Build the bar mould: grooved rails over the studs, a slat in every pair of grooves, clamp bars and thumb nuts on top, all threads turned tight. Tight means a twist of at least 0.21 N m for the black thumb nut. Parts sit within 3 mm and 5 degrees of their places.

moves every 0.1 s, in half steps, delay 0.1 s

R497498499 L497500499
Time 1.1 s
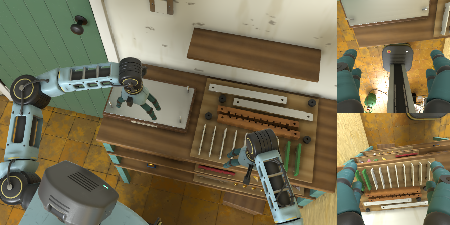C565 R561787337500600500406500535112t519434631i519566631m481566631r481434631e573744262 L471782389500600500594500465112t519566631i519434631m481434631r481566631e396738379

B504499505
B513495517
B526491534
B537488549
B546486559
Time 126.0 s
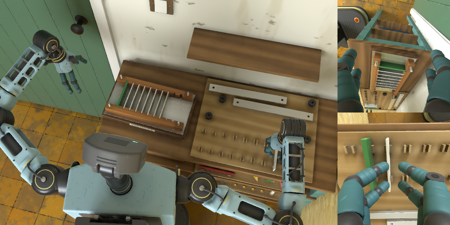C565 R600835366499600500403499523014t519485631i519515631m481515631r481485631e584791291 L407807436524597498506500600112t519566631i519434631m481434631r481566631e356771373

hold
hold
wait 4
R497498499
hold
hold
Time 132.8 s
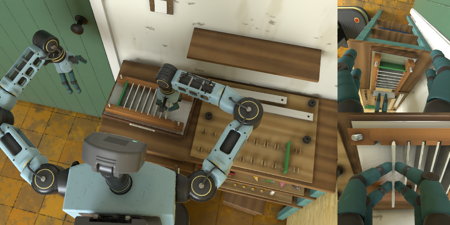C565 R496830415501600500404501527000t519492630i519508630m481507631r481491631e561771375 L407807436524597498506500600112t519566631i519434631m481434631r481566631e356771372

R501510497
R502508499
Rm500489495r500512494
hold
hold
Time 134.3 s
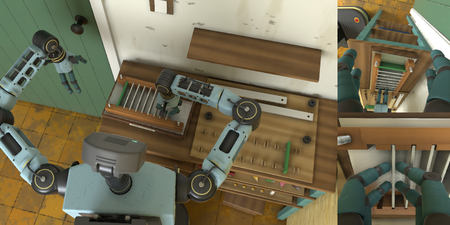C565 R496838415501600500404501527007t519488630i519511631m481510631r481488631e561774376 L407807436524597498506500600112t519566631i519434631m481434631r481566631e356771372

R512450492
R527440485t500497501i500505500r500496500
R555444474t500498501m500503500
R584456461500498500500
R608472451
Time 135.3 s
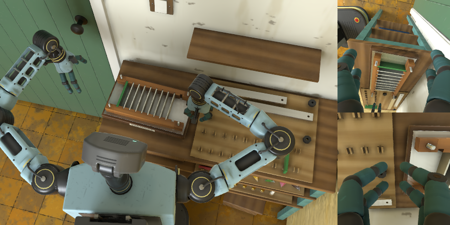C565 R527825401500600501403500526018t519483631i519517631m481518631r481483631e583773351 L407807436524597498506500600112t519566631i519434631m481434631r481566631e356771372

R624502441
R624504441
R624504441497498499500
R624506441
R624504441
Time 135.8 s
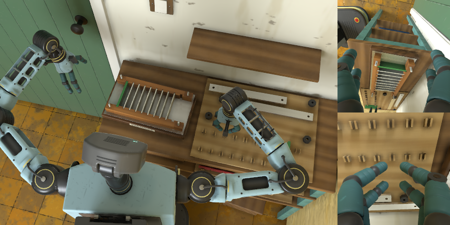C565 R554825389500600501403500525019t519483631i519517631m481518631r481483631e591780324 L407807436524597498506500600112t519566631i519434631m481434631r481566631e356771372

R624504441e489534407
R626506441e485532414
R624508441e482534424
R624508441497498497500
R624510441
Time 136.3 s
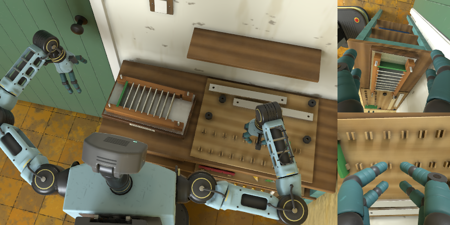C565 R583827375500600501403500524019t519483631i519517631m481518631r481483631e588789300 L407807436524597498506500600112t519566631i519434631m481434631r481566631e356771372

R622514442
R618522443499498498500
R604532450e487512473
R583544459
R554548472
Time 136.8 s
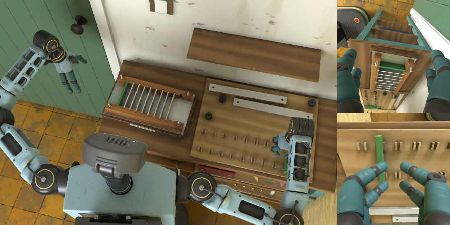C565 R607832365499600500403499522019t519483631i519517631m481518631r481483631e585791293 L407807436524597498506500600112t519566631i519434631m481434631r481566631e356771373

R529544485
R512528492
hold
hold
hold
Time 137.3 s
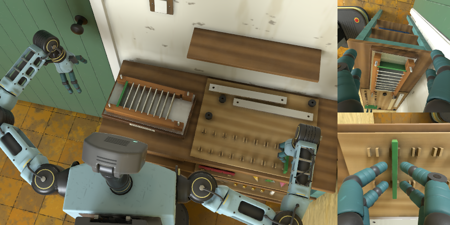C565 R611838363500600500403500523019t519483631i519517631m481518631r481483631e584791291 L407807436524597498506500600112t519566631i519434631m481434631r481566631e356771372

hold
hold
R497500499
R496498499
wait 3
R499508498
R499518496
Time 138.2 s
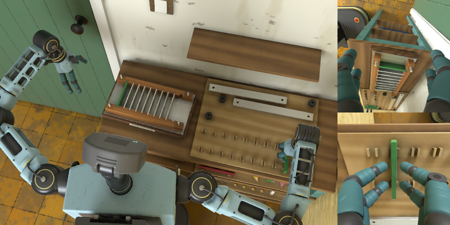C565 R611838363501600500403501523019t519483631i519517631m481518631r481483631e584791291 L407807436524597498506500600112t519566631i519434631m481434631r481566631e356771372

R497526497
R497524497t500505500i500496500m500495500r500504500
R497518499
Rt500506500m500495500r500504500
Rt500506500i500496500m500495500r500504500
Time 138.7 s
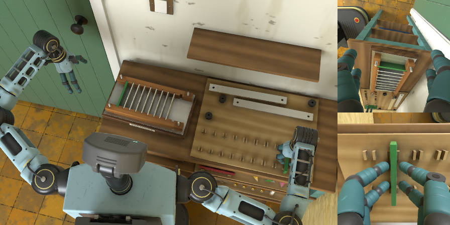C565 R610843363500600500403501523011t519487631i519514631m481514631r481486631e584791291 L407807436524597498506500600112t519566631i519434631m481434631r481566631e356771372

Rt500506500i500496500m500495500r500504500
Rt500500499i500496500m500500499r500504500
R499496498500502500500t500503499i500499500m500498499r500501500
R499484498t500508497i500492497m500490496r500507497
R497468499t500513495i500485493m500483493r500514493
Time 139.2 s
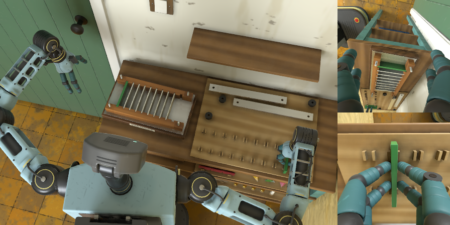C565 R610843363500600500403501523008t519489632i519513631m481513631r481489631e584791291 L407807436524597498506500600112t519566631i519434631m481434631r481566631e356771372

R494448500t500515493i500480490m500479490r500518491
R485434505t500514493e505500509
R461432517e507502515
R434436530e511490520
R407448543i500481491e514478523
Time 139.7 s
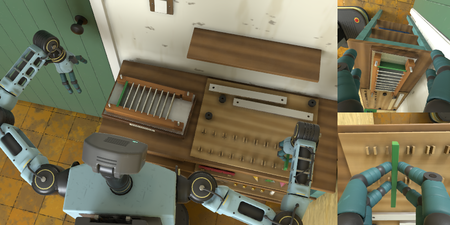C565 R608833364501600500403501523004t519491631i519512631m481511631r481490630e585791292 L407807436524597498506500600112t519566631i519434631m481434631r481566631e356771373

R391460547501502502500
R380470553
R379476554
R377480554
R377482554501502502500
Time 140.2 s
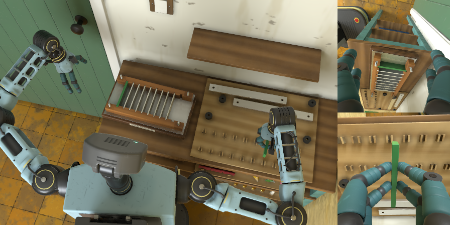C565 R586824374501600500403501524004t519491631i519512631m481511631r481490630e588787299 L407807436524597498506500600112t519566631i519434631m481434631r481566631e356771373

R377482554
R377482554501502504500
R377484554
R376484552
R375484555501502502500e489466615
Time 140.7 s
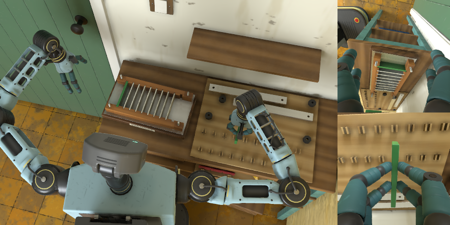C565 R560821386501600500403501525004t519491631i519512631m481511631r481490630e591782318 L407807436524597498506500600112t519566631i519434631m481434631r481566631e356771373

R375484555
R377486554501502502500
R377488554501502504500
R377490554501502504500
R377494554
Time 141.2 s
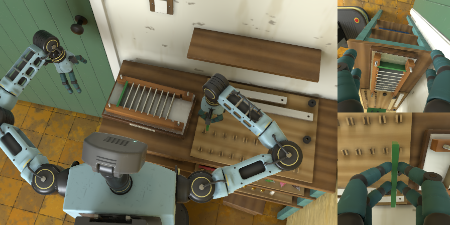C565 R534818398501600500404501527004t519491631i519512631m481511631r481490630e586774344 L407807436524597498506500600112t519566631i519434631m481434631r481566631e356771372

R377504554
R382516552503502501500e424484598
R401534544t500512494i500481490e431492579
R424548533503502501500
R456552518
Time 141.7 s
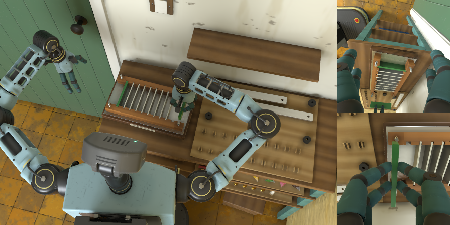C565 R507821411501600499404501528004t519491631i519512631m481510631r481490630e569770369 L407807436524597498506500600112t519566631i519434631m481434631r481566631e356771372

R478548509
R494532502
hold
hold
R499500498500500500500
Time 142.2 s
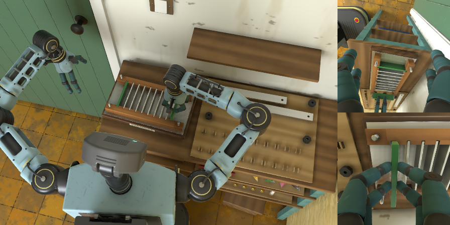C565 R503828413500600500404500528004t519491631i519512631m481510631r481490630e567773371 L407807436524597498506500600112t519566631i519434631m481434631r481566631e355771372

hold
hold
hold
R504502499501498502500
R506506498499494504500
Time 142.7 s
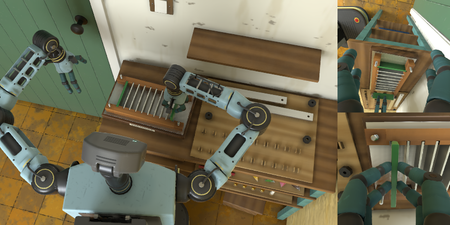C565 R503828413500600500404500528004t519491631i519512631m481510631r481490630e567773371 L407807436524597498506500600112t519566631i519434631m481434631r481566631e356771372

R506510498
R502512499
R499512498
R499510498
R501506497
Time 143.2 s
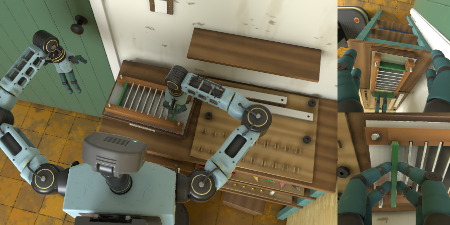C565 R503831413498600499403498526004t519491631i519512631m481510631r481490630e568774370 L407807436524597498506500600112t519566631i519434631m481434631r481566631e356771372

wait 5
R501500497
hold
hold
R501510497
R501522497
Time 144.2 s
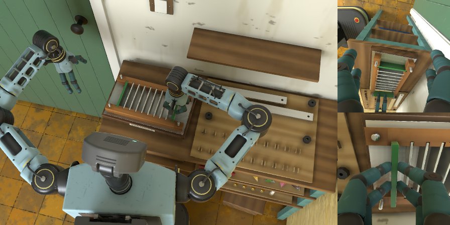C565 R503832413498600499403498526004t519491631i519512631m481510631r481490630e568775370 L407807436524597498506500600112t519566631i519434631m481434631r481566631e356771372

R501534497
R501534497t500509497i500485493m500485494r500514494
R501526497t500503499i500495498m500495498r500505498
Rt500499500i500501500m500501500r500499500
Rt500497500i500503500m500503500r500497500
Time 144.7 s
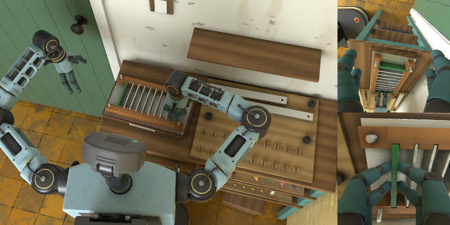C565 R504838413498600499403498526006t519490631i519512631m481511631r481489631e568777371 L407807436524597498506500600112t519566631i519434631m481434631r481566631e356771372

R501498497t500495500i500505500m500505500r500495500
R501482497t500493500i500505500m500505500r500494500
R499466498t500495500i500503500r500497500
R499452498t500498500i500500501m500501500
R499450498i500499500e497474499
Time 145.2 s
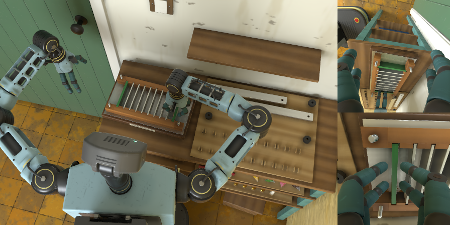C565 R504834413498600500403498526019t519483631i519518631m481517631r481484631e568776370 L407807436524597498506500600112t519566631i519434631m481434631r481566631e356771372

R501464497e494482502
hold
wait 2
Rr500499500
Rt500493502i500507502m500507502r500492502
Rt500477504i500523504m500523504r500477504
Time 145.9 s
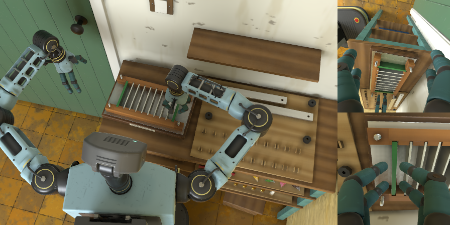C565 R504829413498600499403498526017t519483631i519517631m481517631r481483631e568774370 L407807436524597498506500600112t519566631i519434631m481434631r481566631e356771372

Rt500465502i500539502m500539502r500461502
Rt500460497i500541498m500541497r500459498
Rt500472496i500530496m500530496r500470496
hold
hold
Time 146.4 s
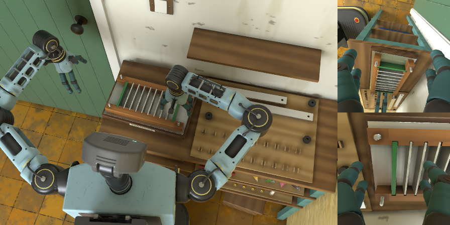C565 R504829412498600499403498526110t519436632i519562632m481562632r481438632e568774370 L407807436524597498506500600112t519566631i519434631m481434631r481566631e356771372

hold
R514500498502506499500t500506500i500495500m500495500r500506500
R532502496502514499500t500512500i500488500m500488500r500512500
R563506494504526501500t500511500r500512500
R586508493505534503500t500510499i500489499m500490499r500511499
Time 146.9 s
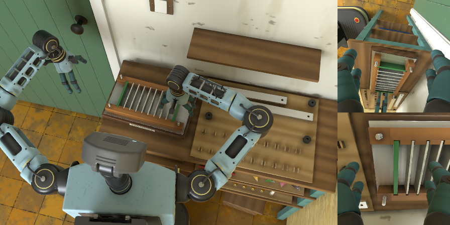C565 R505829412498600500404499529104t519440632i519560632m481561632r481440632e570774369 L407807436524597498506500600112t519566631i519434631m481434631r481566631e356771372

R601510493507542502500t500510499i500489499m500490499r500511499
R607512493504544501500t500511496i500489497m500490499r500511495
R607516493504546501500t500513488i500488489m500489492r500513488
R606518496504546501500t500517483i500483483m500487487r500517483e541512430
R604518498504546501500t500514485i500485484m500484483r500514485e534510435
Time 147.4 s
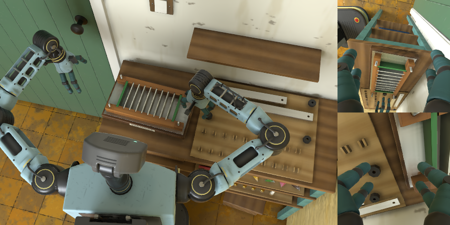C565 R528832411497600505419495558063t519462624i519540625m481542628r481461624e583778351 L407807436524597498506500600112t519566631i519434631m481434631r481566631e356771372

R605518500504546501500t501509490i500489488m500487486r500510489e525506441
R606520502503546501500t500503496i500496495m500494493r500504495
R604522502503546501500i500498498m500496496r500502498
R604524504503546501500t500501499i500498499m500498499r500502499
R604524502503546501500t500503498i500495498m500495498r500505498
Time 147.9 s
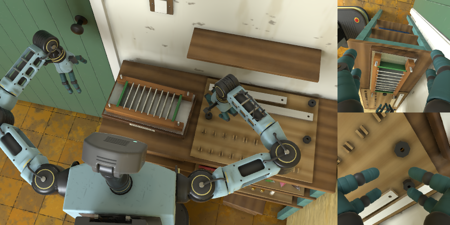C565 R551837412498600508444492582038t518473611i519527612m481528612r481473611e588780339 L407807436524597498506500600112t519566631i519434631m481434631r481566631e356771372

R604524504503546501500t500501499i500499499m500499499r500501499
R604522504503546501500t500499501i500501500m500500499r500499500
R604522504503546501500i500502500
R602520505503546501500
R605518506500546500500
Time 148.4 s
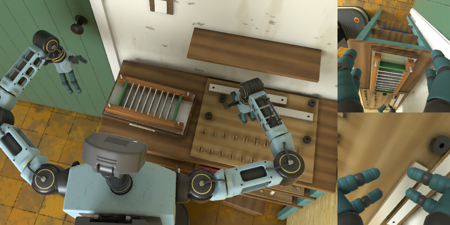C565 R574842414499599510475490596036t519474611i519526611m481526611r481474611e590782333 L407807436524597498506500600112t519566631i519434631m481434631r481566631e356771372

R604514509498546501500
R605508513494546502500
R601504514490546501500
R591500515488540502500e487494552
R576502514487534500500e485494557
